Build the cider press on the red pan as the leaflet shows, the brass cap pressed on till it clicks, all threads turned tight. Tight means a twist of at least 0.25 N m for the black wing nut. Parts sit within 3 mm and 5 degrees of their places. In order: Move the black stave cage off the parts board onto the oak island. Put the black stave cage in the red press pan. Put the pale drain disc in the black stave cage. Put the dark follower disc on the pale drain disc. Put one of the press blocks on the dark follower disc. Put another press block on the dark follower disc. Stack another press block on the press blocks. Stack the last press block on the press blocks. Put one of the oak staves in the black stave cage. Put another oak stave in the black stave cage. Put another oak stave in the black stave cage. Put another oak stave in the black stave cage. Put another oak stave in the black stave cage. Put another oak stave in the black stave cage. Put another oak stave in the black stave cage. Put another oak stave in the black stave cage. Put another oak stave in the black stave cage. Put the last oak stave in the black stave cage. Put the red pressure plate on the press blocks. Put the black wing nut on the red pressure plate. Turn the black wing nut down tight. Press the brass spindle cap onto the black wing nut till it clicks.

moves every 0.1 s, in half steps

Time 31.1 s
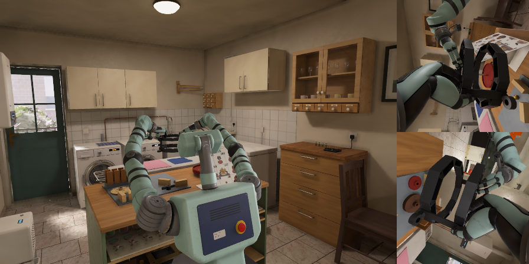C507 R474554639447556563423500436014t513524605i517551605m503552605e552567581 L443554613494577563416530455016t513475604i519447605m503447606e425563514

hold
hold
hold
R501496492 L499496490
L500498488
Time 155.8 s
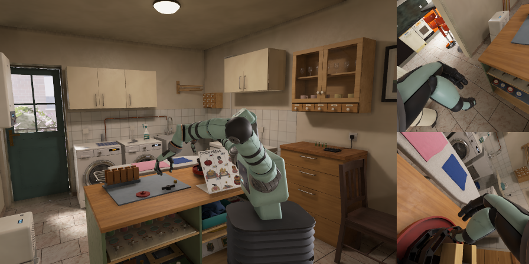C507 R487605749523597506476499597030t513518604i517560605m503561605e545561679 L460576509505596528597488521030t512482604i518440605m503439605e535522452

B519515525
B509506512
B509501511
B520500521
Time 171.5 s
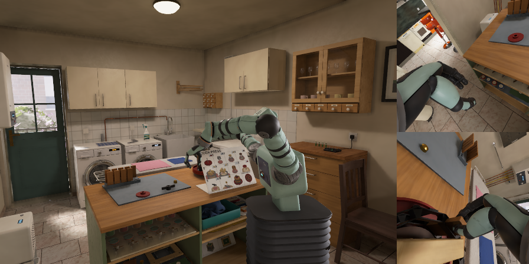C507 R498614746497597523401500488007t513529604i518549605m503549605e583561702 L493575537506596528598489519030t512482604i518440605m503439605e564522474

hold
Rt500509497i499494498m500497499
Rt500503499i500498499m500499499
Rt500499500i500501500m500501500
Rt500499500i500501500m500501500
Rt500498500i500502500m500502500
Rm500502500
hold
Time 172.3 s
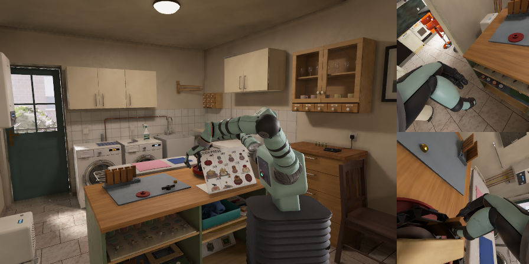C507 R498614746497597523401500488012t513526604i518551605m503551605e583561702 L493575537506596528598489519030t512482604i518440605m503439605e564522474

Ri500502500m500502500
R502492498
R502468496
R502444498500502502500
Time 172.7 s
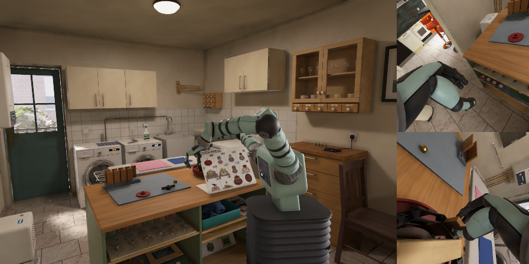C507 R498612746497597523401500487014t513526604i518553605m503553605e583561702 L493575537506596528598489519030t512482604i518440605m503439605e564522474

R500444504495510505500
R497460510489518509500
R494480513485522510500i499500500
R494494515482526512500
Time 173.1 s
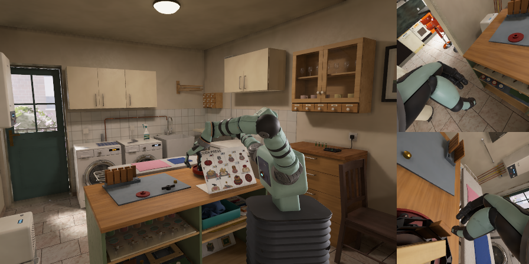C507 R497603748494599516400494500014t513526604i518553605m503553605e583560702 L493575537506596528598489519030t512482604i518440605m503439605e564522474

R494500515482528514500
R494502515482530514500
R494500513482530514500
R494500513482528514500
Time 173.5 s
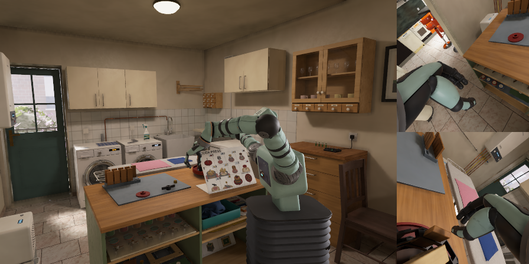C507 R494605751486599504404486523014t513526604i517553605m503553605e582561702 L493575537506596528598489519030t512482604i518440605m503439605e564522474

R494500515484528514500
R494500515484528514500
R494502513482528514500
R494502513482528512500
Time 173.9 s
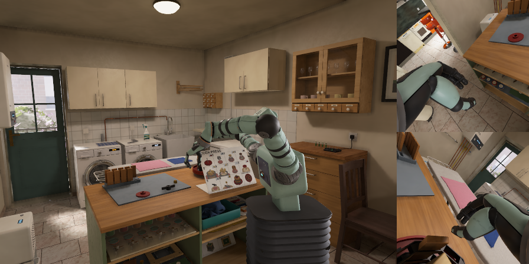C507 R492606755476597494413481546014t513526604i517553605m503553605e581563702 L493575537506596528598489519030t512482604i518440605m503439605e564522474

R494500515482528512500
R494500515482530514500
R494502513482530514500
R494502513482528514500
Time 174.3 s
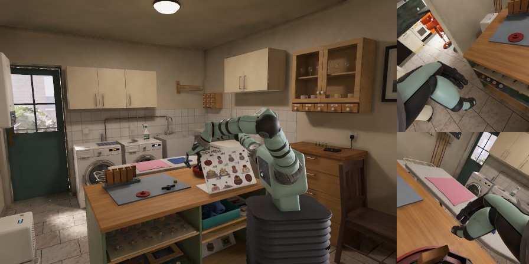C507 R490607758464593487428481567014t513526604i517553605m503553605e579564702 L493575537506596528598489519030t512482604i518440605m503439605e564522474

R494500513484528514500
R494502513484528512500
R494502513482528512500
R494500513482530514500
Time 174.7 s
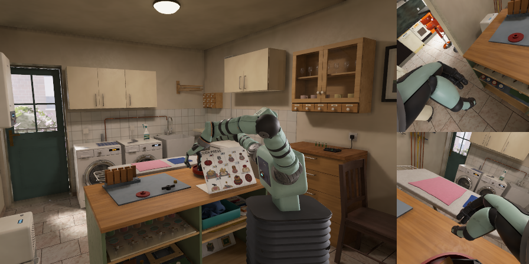C507 R488608762453587484446485583014t513526604i517553605m503553605e577565702 L493575537506596528598489519030t512482604i518440605m503439605e564522474

R495500511482530514500
R495502511482528514500
R494502513482528514500e481502494
R497502512484526512500
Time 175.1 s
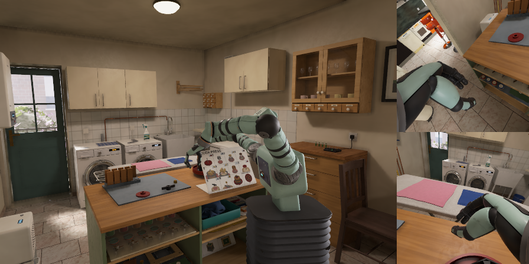C507 R486609765440578484467494594014t513526604i517553605m503553605e575566702 L493575537506596528598489519030t512482604i518440605m503439605e564522474

R495500507487522508500
R497498506491516507500
R501496504496508503500
hold
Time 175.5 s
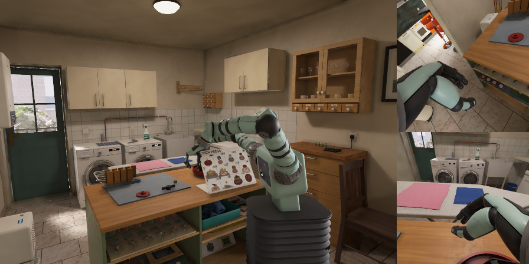C507 R484609767434574486479500598014t513526604i517553605m503553605e573566701 L493575537506596528598489519030t512482604i518440605m503439605e565522474

R502496496
hold
hold
B501500501
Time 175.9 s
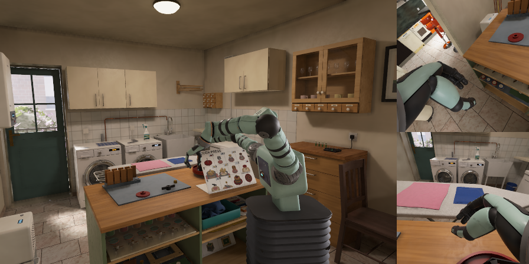C507 R484609767435574486479500598014t513526604i517553605m503553605e573566701 L493575537506596528598489519030t512482604i518440605m503439605e565522474

B509502508
B522506520
B535510533
B544512542
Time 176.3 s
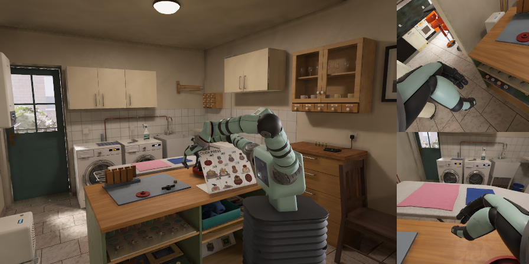C507 R466609757435574482473500596014t513526604i517553605m503553605e556566695 L488574528503596528596490524030t512482604i518440605m503439605e561522468

B548513545
B545513542
R510492499500502502500 B537510534
B523506522
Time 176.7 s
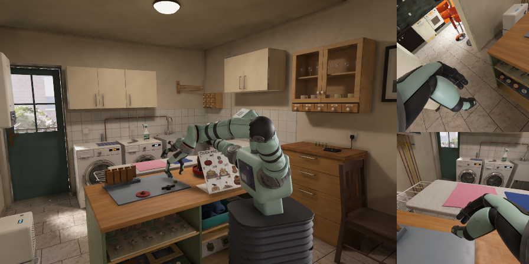C507 R422610728438575475462500592014t513526604i517553605m503553605e523566681 L472576503502596529592488536030t512482604i518440605m503439605e556522456

R519490506 B510502510
B512501511
B524501522
B537502534
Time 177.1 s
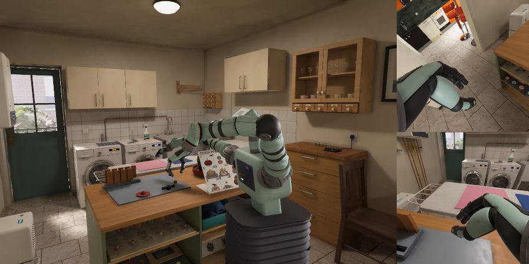C507 R412608720438573471457500590014t513526604i517553605m503553605e510566675 L474573498498596528591490541030t512482604i518440605m503439605e554522452

B546504541
B548504543
B544504540
B534503531
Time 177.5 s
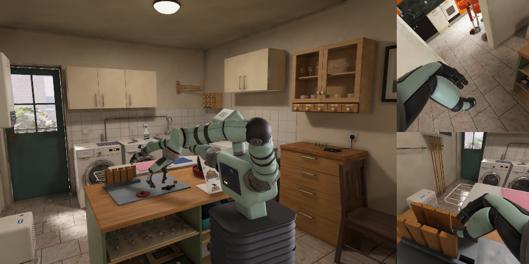C507 R368611687444575464446500584014t513526604i517553605m503553605e477566657 L457577474497596528585487552030t512482604i518440605m503439605e549522442

B520501518
hold
hold
hold
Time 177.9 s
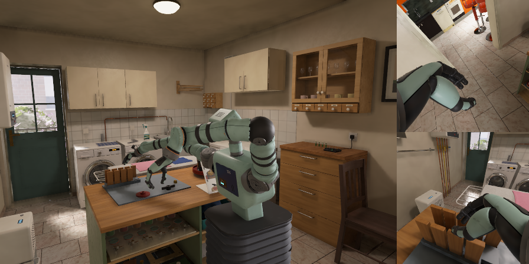C507 R363609680444574462444500583014t513526604i517553605m503553605e470566653 L459574470495596528583489554030t512482604i518440605m503439605e549522439

hold
hold
hold
hold
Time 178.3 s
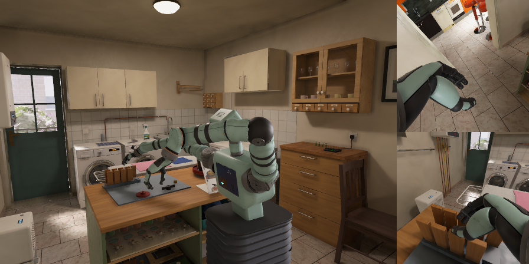C507 R362609679444574462444500583014t513526604i517553605m503553605e469566652 L457575469495596528583488554030t512482604i518440605m503439605e548522439

hold
hold
hold
R502516498500502500500t500496500i500504500m500504500
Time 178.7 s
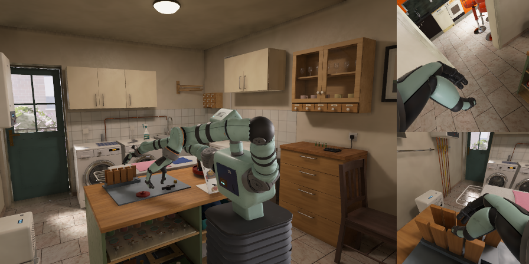C507 R362609680444574462444500583014t513526604i517553605m503553605e469566652 L458575470495596528583489554030t512482604i518440605m503439605e548522439

R504536500
R506542503500502500500m500503500
R508540503
R506532501
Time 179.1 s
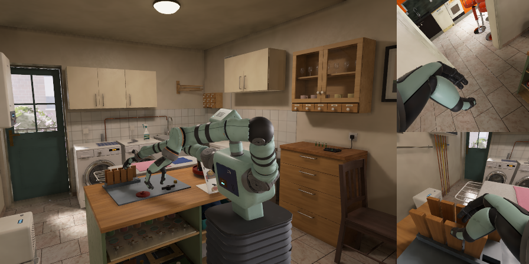C507 R363619680444574463445500583022t513522604i517557605m503557605e468569652 L458575470495596528583489554030t512482604i518440605m503439605e548522439

R504524499
R504512499
hold
hold
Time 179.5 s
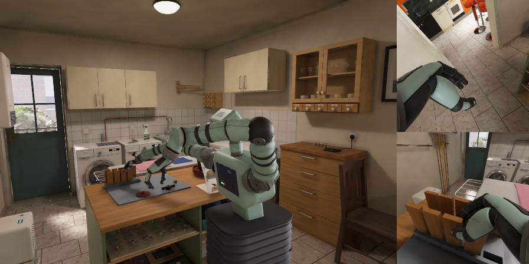C507 R363623680444574463445500583022t513522604i517557605m503557605e468571652 L458575470495596528583489554030t512482604i518440605m503439605e548522439

hold
Rt500504500i500495500m500495500
hold
Rt500504500i500495500m500495500
Rt500503500i500495500m500495500
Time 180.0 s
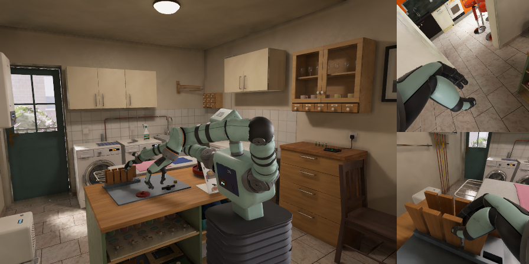C507 R363622680444574463445500583013t513526604i517552605m503552605e468571652 L458575470495596528583489554030t512482604i518440605m503439605e548522439

Rt500503500i500495500m500495500
Rt500503500i500494500m500495500
Rt500499500m500499500
Rt500504499i500497499m500499499
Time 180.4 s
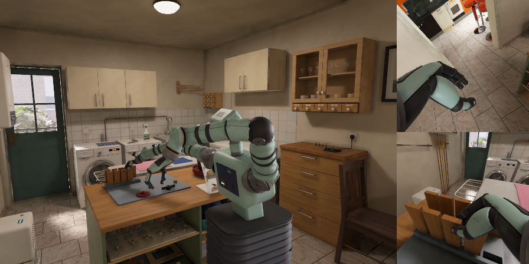C507 R363622680444574463445500583010t513525605i517547606m503548606e468571652 L458575470495596528583489554030t512482604i518440605m503439605e548522439

Rt501510497i500496497m500498498
Rt501514496i500494497m500496498
R502484498
R504464499i499493497
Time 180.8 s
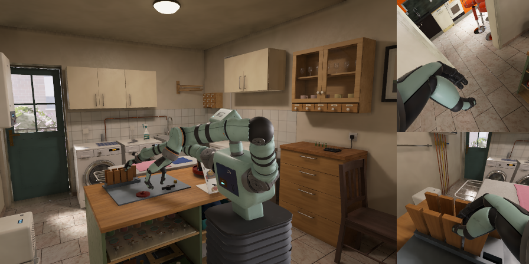C507 R363621681444574463445500583007t513528604i518548605m503548605e468571652 L457575470495596528583489554030t512482604i518440605m503439605e548522439

R504448497i499492497
R507442493
R514444482
R529448459500500500500
